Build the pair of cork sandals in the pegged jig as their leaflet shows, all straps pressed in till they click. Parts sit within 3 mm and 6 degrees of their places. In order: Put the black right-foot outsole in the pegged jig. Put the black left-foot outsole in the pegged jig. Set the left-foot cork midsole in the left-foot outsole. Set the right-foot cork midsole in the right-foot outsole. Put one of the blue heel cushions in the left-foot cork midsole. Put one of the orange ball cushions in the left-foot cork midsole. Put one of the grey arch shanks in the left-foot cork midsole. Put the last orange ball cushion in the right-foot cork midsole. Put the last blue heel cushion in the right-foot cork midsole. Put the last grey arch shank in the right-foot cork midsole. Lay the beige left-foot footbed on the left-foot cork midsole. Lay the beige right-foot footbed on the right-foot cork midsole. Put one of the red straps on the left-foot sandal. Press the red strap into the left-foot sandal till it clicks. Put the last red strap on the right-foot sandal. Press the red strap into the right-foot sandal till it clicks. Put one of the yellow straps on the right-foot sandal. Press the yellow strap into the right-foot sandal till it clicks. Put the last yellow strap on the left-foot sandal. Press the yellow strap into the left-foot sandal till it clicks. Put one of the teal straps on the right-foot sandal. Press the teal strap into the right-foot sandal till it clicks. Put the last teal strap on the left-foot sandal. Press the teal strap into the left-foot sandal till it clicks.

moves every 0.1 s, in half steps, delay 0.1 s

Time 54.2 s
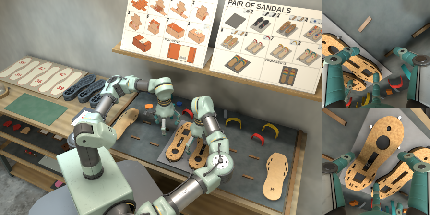C541 R537751477501600501408500538110t500437647i555531647m445532646e544703407 L499748508505600501423503564086t500552647i543475646m456475646e437711538

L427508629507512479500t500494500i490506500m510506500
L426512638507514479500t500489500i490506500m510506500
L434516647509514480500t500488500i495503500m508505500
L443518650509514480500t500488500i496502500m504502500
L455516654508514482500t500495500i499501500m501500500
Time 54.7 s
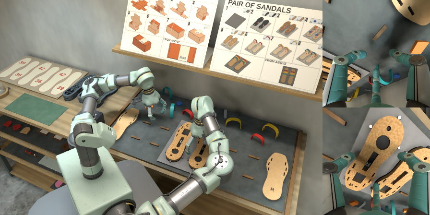C541 R537751477501600501408500538110t500437647i555531647m445532646e544703407 L485750535520598503431512571056t500541647i529483647m471483646e408715541

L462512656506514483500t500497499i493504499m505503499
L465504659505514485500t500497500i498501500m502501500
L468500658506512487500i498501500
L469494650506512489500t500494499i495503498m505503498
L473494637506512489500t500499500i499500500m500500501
